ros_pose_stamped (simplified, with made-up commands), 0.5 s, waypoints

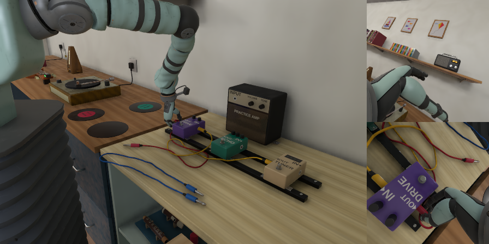R 403 -490 799, 47 -53 -71, -45 54 -71, 6, tips 10 29 104, 17 49 105, 3 47 106. L 487 73 1175, 12 -98 -14, -91 -5 -41, 81, tips 13 10 103, 18 -89 104, 3 -89 105. Camera -629 -481 1234, 92 -2 -39, -3 -100 0
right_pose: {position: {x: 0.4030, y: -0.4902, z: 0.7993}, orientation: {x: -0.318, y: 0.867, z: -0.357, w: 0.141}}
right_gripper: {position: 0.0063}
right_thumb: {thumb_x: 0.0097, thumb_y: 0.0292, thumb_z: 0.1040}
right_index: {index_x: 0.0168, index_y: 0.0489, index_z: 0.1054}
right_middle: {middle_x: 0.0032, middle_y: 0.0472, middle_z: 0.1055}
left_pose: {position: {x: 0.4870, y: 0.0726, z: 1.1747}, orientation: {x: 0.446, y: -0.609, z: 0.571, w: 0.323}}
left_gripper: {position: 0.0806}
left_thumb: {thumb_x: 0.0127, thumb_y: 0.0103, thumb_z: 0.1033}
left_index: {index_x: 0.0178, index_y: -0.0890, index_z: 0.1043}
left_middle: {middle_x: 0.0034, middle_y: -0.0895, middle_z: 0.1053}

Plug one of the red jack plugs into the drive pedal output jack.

right_pose: {position: {x: 0.4017, y: -0.4890, z: 0.7989}, orientation: {x: -0.320, y: 0.866, z: -0.361, w: 0.132}}
right_gripper: {position: 0.0000}
right_thumb: {thumb_x: 0.0135, thumb_y: 0.0370, thumb_z: 0.1011}
right_index: {index_x: 0.0169, index_y: 0.0458, index_z: 0.1033}
right_middle: {middle_x: 0.0034, middle_y: 0.0488, middle_z: 0.1044}
left_pose: {position: {x: 0.4823, y: 0.0682, z: 1.1769}, orientation: {x: 0.445, y: -0.611, z: 0.571, w: 0.322}}
